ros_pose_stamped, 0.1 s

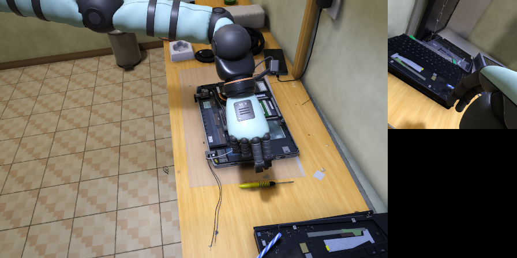R 638 -309 126, 9 -9 -99, -1 -100 9, 50, tips 15 14 124, 23 79 125, 5 79 125, -11 40 66, -27 38 59. Base. Camera 495 -667 610, 2 69 -73, 99 -12 -8
pose: {position: {x: 0.6379, y: -0.3093, z: 0.1263}, orientation: {x: 0.998, y: -0.005, z: 0.047, w: 0.043}}
gripper: {position: 0.0502}
thumb: {thumb_x: 0.0153, thumb_y: 0.0140, thumb_z: 0.1242}
index: {index_x: 0.0234, index_y: 0.0791, index_z: 0.1251}
middle: {middle_x: 0.0050, middle_y: 0.0793, middle_z: 0.1252}
ring: {ring_x: -0.0113, ring_y: 0.0400, ring_z: 0.0664}
little: {little_x: -0.0271, little_y: 0.0377, little_z: 0.0592}
base: {forward: 0.0000, left: 0.0000, turn_left: 0.000}

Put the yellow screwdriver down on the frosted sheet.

pose: {position: {x: 0.6378, y: -0.3093, z: 0.1423}, orientation: {x: 0.998, y: -0.006, z: 0.047, w: 0.043}}
gripper: {position: 0.0501}
thumb: {thumb_x: 0.0154, thumb_y: 0.0139, thumb_z: 0.1244}
index: {index_x: 0.0234, index_y: 0.0792, index_z: 0.1251}
middle: {middle_x: 0.0050, middle_y: 0.0794, middle_z: 0.1251}
ring: {ring_x: -0.0115, ring_y: 0.0399, ring_z: 0.0656}
little: {little_x: -0.0274, little_y: 0.0377, little_z: 0.0588}
base: {forward: 0.0000, left: -0.0001, turn_left: 0.000}
